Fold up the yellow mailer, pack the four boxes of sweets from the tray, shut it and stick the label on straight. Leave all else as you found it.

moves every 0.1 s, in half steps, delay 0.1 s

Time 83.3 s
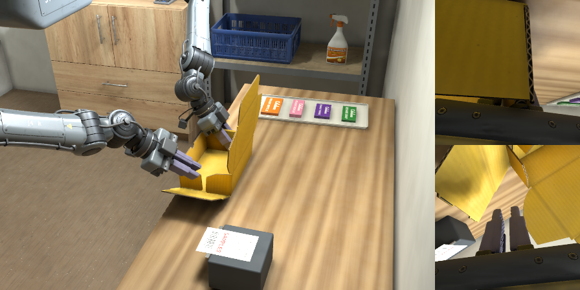C531 R484664494577562518519452586013e384589427 L509690565557581488531493595019e482592644

R467560432536486519497
R471596452520486528500
R478606469507488528500
R488570486501492518500 L501506502501498497494
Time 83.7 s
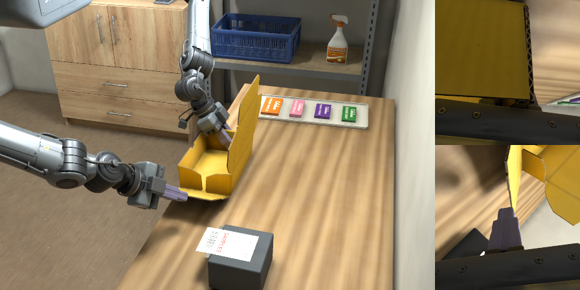C531 R477674480567562541518433572000e378582424 L509690565557581487531493595016e482592644

R494524497
hold
L501506502503500496500
hold
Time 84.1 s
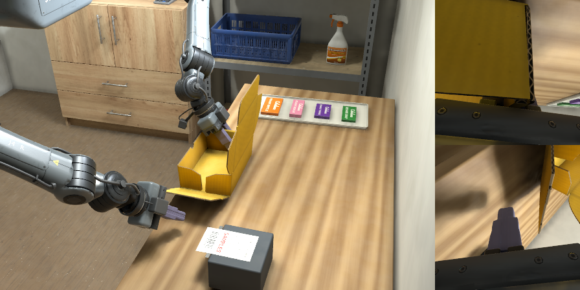C531 R475683478560567544521434572000e381586425 L509690565556582487531494595015e482592644

hold
R510506531498502501500e517512506
R519508563e528524514
R520486569491502500500e524516510
R515458556484504500500e517500502
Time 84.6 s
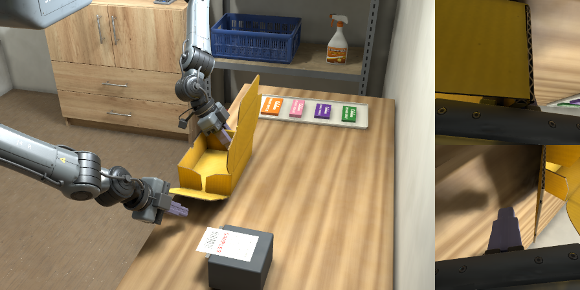C531 R477684485560567543522434572000e385588427 L509690565556582487531494595015e482592644

R515448551479504500500
R518450557478504501500
R518458561477506499500
R519466563476508497509
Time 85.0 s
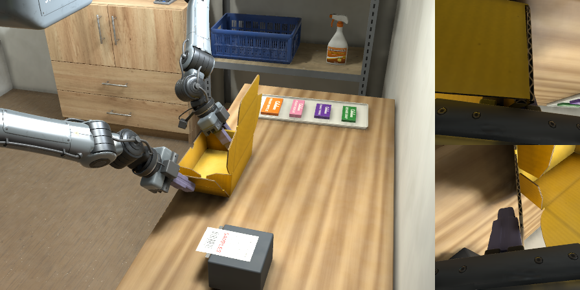C531 R480676495561572533524444579000e389589428 L509690565556582487531494595015e482592644

R517480559471506498500
R516490553469506497540
R516502546473506497500e554534543
R513512541484504495540e546524538
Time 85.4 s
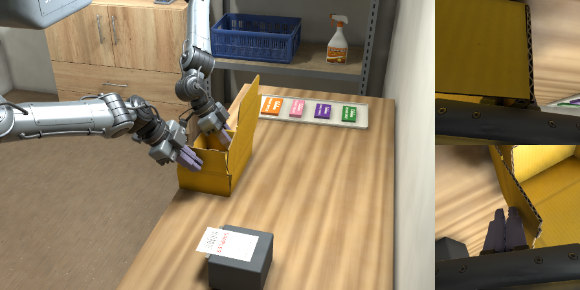C531 R485669510563576512528463589014e400597435 L509690565556582487531494595015e482592644

R515520540505502493536e525518525
R513530541525500491519 L498506501503500496504
R511530524534498490500
R507524512531498490494
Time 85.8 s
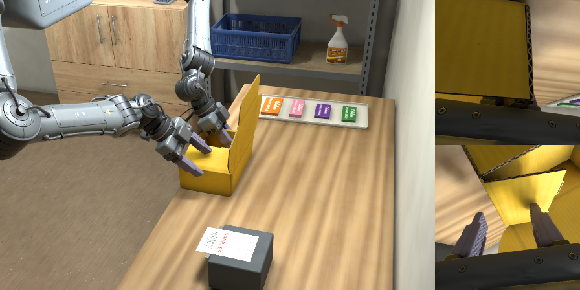C531 R488672517567574509528464589063e406601441 L509690565556582487531494595015e482592645

R505518504513500495500
R504516503492500502500
R505514504479500507494
R505514504469500510500e537508525
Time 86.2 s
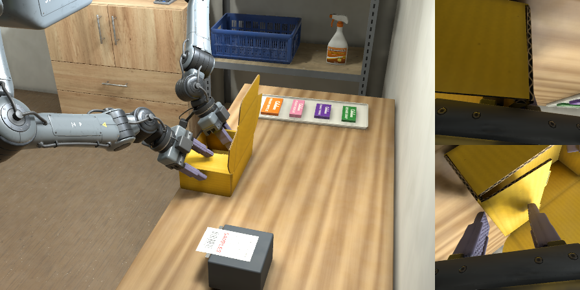C531 R490677520570569519526452584057e404603442 L509690565556581486531494595015e482592645

R505514504466500510494e540508531
R504514503466500510500e536512535
R503514505467500511497e533518539
R504516503467500511500
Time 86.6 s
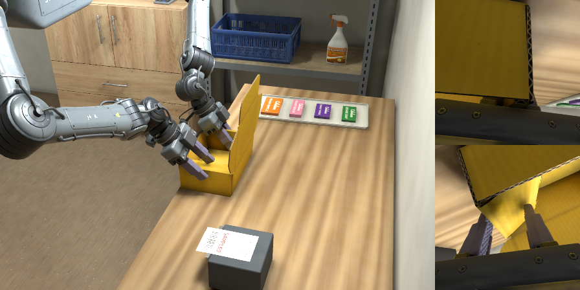C531 R490679520564577500530475592048e411605447 L509690565556581487531495595015e482592645

R505522502467500511497
R508530498471500509494
R513544495478500505500
R519554494484500504494
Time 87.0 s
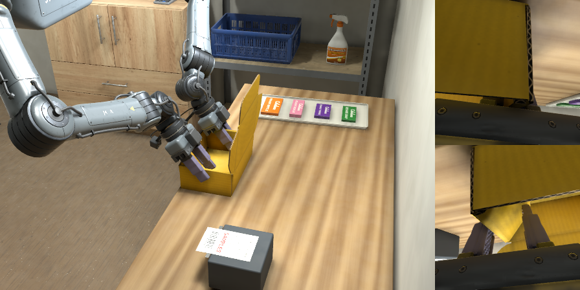C531 R491683519557580480531501595042e416609456 L509690565557581486531495595015e482592645

R514540492
R504520495498500501494
R500510491
R498510488
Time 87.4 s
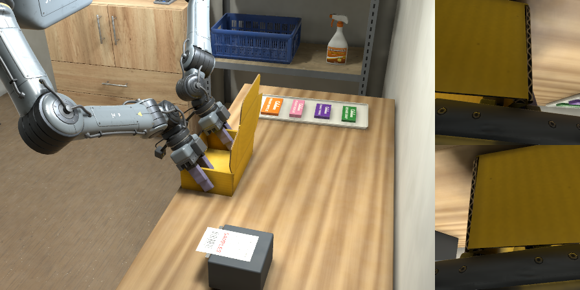C531 R493689517556579476530508595037e419610459 L509690566556581486531495595015e482592645

R497508486
R497506481496502500494
hold
hold
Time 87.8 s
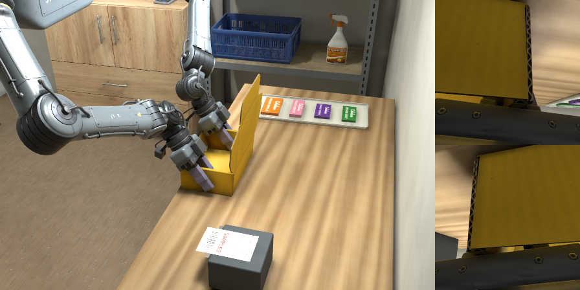C531 R493689517556580477530506595034e418610458 L509690566557581486531495595015e482592645

R497506486493502499494
hold
R498514488
R498522488
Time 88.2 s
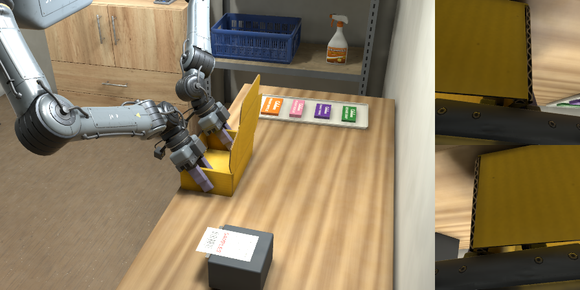C531 R493689516556580477531506595031e418610458 L509690565556581486531495595015e482592645

R498528488491500500494
R498534488
R497540486492502502500
R497546486
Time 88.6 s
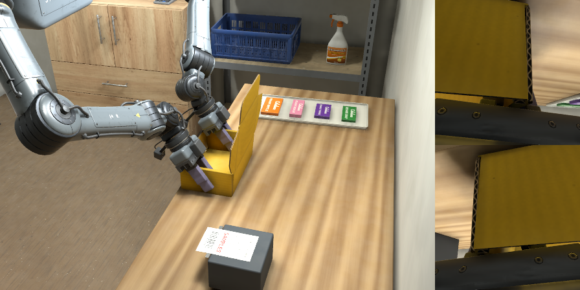C531 R493689516556580478530505595031e418609458 L509690565557581486531495595015e482592645

hold
hold
hold
R497532486488502500490
R497522486
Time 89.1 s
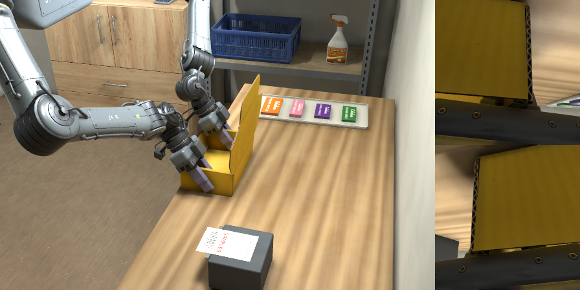C531 R493690516556580479530504595030e417610458 L509690565557581486531495595015e482592645

R497510486
R497502486e516490505
R498500488e519488505
hold
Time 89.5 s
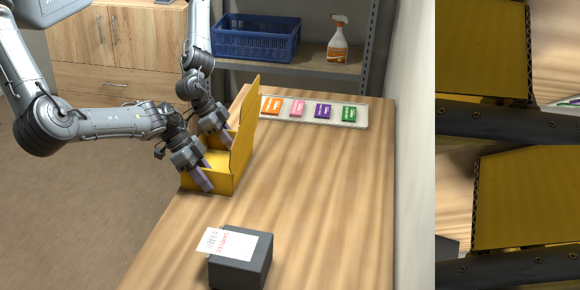C531 R492690516555580478531504595029e417610458 L509690565557581486531495595015e483592645

R500500488
hold
hold
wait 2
R501502493489500501510
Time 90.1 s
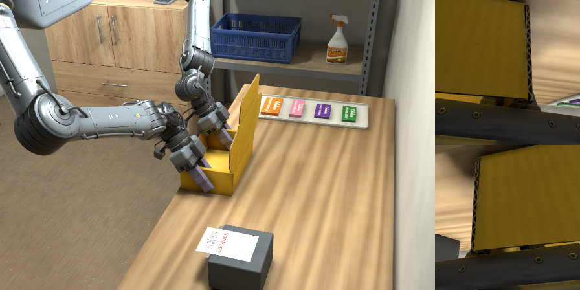C531 R493689516556580478531504595028e418610458 L509690565557581486531495595015e483592645

R504502495490500503505
R503500496
R501496497
R501496497
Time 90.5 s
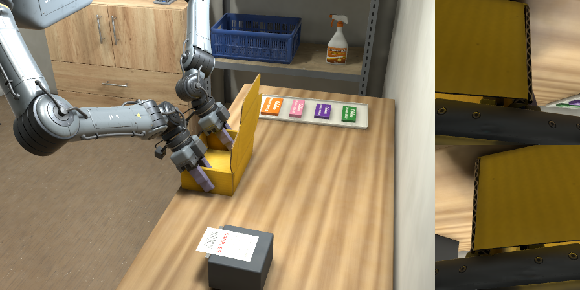C531 R493689516555581478531505595028e417610458 L509690565556581486530495595015e482592645

R502496499489500501493
R501496497
R500498496491502500490
R498500492491502500490
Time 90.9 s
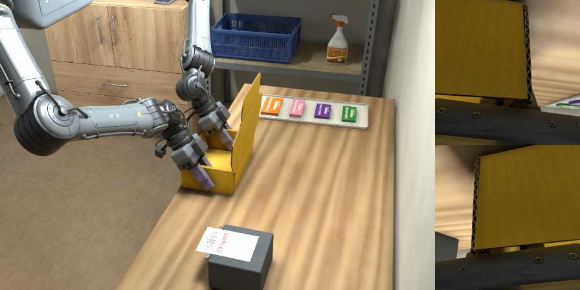C531 R493688516555581478530506595028e417610458 L509690565556581486530495595015e482591645

R496500489491502500490
R497500486
R496500484
R498500488491500500500
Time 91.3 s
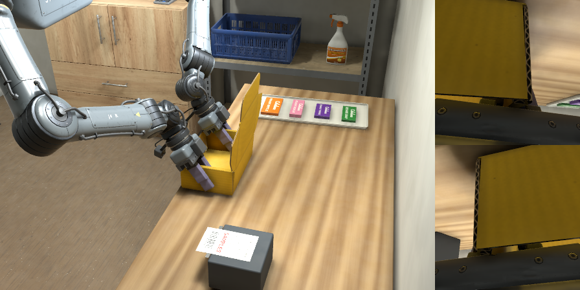C531 R493688515555581478531505595025e417610458 L509690565557581486531495595015e483591645

R499500489491500500490
hold
R500502491491500500490
R499502494491500500490
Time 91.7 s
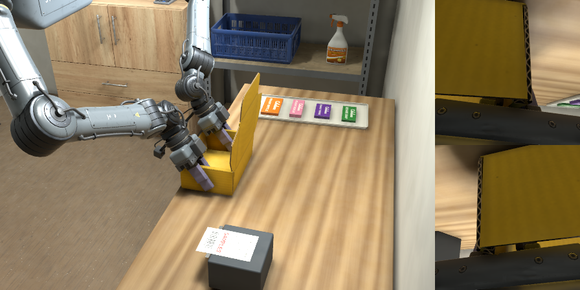C531 R493688515555581478531505595021e416610457 L509690565557581486531495595015e483592645

R499500494491500500490
R500500496491500500490
R500502496491502500491
R499500498493502499492
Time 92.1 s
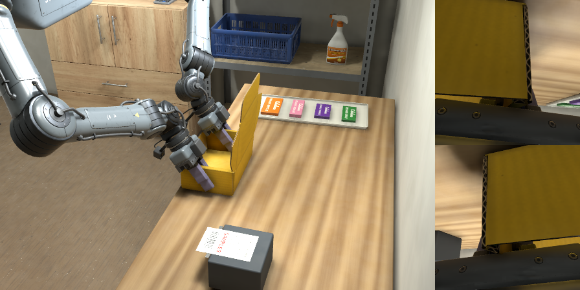C531 R492688514554581477531506595016e416610457 L509690565557581486530495595015e482592645

R500500500493500499492
R500500500493500499493
R500500500493502499504
R500506500
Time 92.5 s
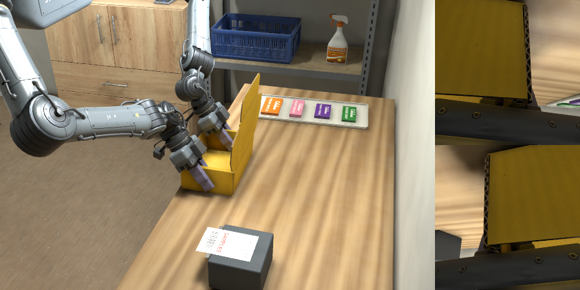C531 R492688514555581477530507595014e416610457 L509690565557581486530495595015e482592645

R500514500
R500518500
R501518502493502499504
R501524502
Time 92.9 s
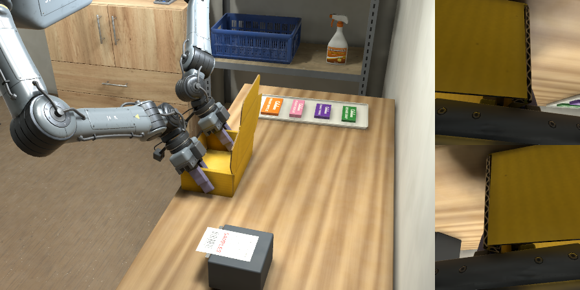C531 R492689514554581477530507595015e416610457 L509690565556582487530495595015e482592645

R501532502
R501532502
hold
hold
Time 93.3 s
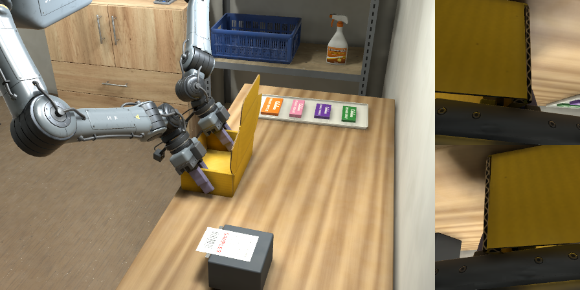C531 R492690514554581477530507595016e416610458 L509690565556582486530495595015e482592645

R501530502494502497500
R501528502494502497490 L498510505504502495490
R501522502 L499514503
R501516502 L501520502
R501510502 L501528502
